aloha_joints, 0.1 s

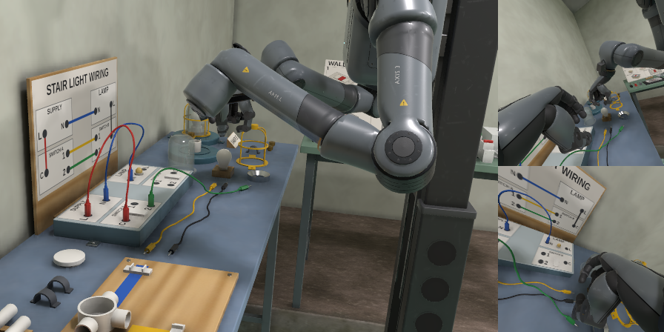R joints -12 26 -45 135 -24 -94 72, 382 -141 1024, 2 8 -100, 88 -47 -2, 9, tips 17 29 107, 26 64 109, 6 44 75, -13 40 66. L joints -11 37 -8 134 90 -64 -35, 384 77 1094, -8 -58 -81, -40 77 -50, 26, tips 17 -25 124, 25 -68 125, 6 -68 125, -13 -40 67. Torso joints 832. Base. Camera 194 1232 1366, 10 -95 -30, -99 -12 6
[-0.184, 0.646, -0.142, 2.335, 1.578, -1.113, -0.609, 0.28, 0.017, -0.025, 0.124, 0.025, -0.068, 0.125, 0.006, -0.068, 0.125, -0.013, -0.040, 0.067, -0.216, 0.455, -0.781, 2.363, -0.419, -1.635, 1.260, 0.09, 0.017, 0.029, 0.107, 0.026, 0.064, 0.109, 0.006, 0.044, 0.075, -0.013, 0.040, 0.066, 0.832, 0.000, 0.000, 0.000]

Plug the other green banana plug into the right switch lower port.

[-0.160, 0.638, -0.174, 2.353, 1.563, -1.108, -0.671, 0.28, 0.017, -0.025, 0.124, 0.026, -0.068, 0.124, 0.006, -0.068, 0.125, -0.013, -0.040, 0.067, -0.312, 0.449, -0.753, 2.339, -0.495, -1.614, 1.382, 0.09, 0.017, 0.028, 0.107, 0.025, 0.065, 0.109, 0.006, 0.044, 0.074, -0.013, 0.040, 0.066, 0.832, 0.000, 0.000, 0.000]
